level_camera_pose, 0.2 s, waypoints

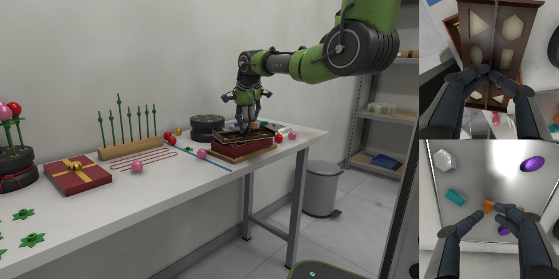R 207 284 1207, -2 100 -3, -58 -4 -81, 18, tips 0 -18 145, 12 17 147, -12 17 147. L 119 251 889, 3 100 -8, -33 8 94, 0, tips 0 8 144, 12 -8 146, -12 -8 146. Base. Camera 334, 0 31 95, 100 1 0
R552571552498600497442496419018t500500500i500500500m500500500 L530563472503600492467508594000t500500500i500500500m500500500 B500500500

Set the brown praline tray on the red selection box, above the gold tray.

R552571552498600497442496419017t500500499i500500499m500500499 L530565472503600491467509594000t500487494i500511495m500512495
